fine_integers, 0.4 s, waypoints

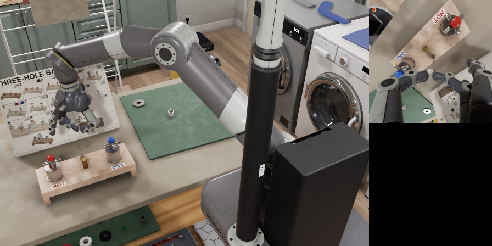R 587 402 189, -1 -1 -100, 72 69 -1, 8, tips 0 -17 159, 30 94 177, 0 14 160, -30 95 176. Base. Camera -552 558 1054, 71 -35 -61, -45 -89 -2
58732,40235,18854,-12334,-28872,157,770,0,-1672,15851,3034,9420,17663,0,1428,16039,-3034,9499,17596,0,0,0

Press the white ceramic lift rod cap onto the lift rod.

58814,41590,18157,-12337,-28888,48,0,0,-507,15108,3034,9477,17626,0,-405,14988,-3034,9473,17607,-1,4,-3
